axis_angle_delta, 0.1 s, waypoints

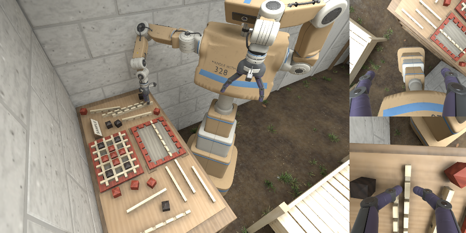R 126 -533 850, -1 0 -100, 65 76 0, 20, tips 0 -19 146, 0 18 146. L 343 51 1270, 0 0 -100, 0 -100 0, 126, tips 0 75 146, 0 -74 147. Base. Camera 952 -1 1718, -64 -24 -73, -37 93 1

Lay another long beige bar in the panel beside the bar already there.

right position: 0.0 0.0 -1.4; rotation: -0.08 -0.56 0.82 0.4; gripper: 2.0; thumb: 0.0 0.0 0.0; index: 0.0 0.0 0.0
left position: 0.0 0.0 0.0; rotation: -0.75 -0.66 0.03 0.1
base: 0.0 0.0 0.0
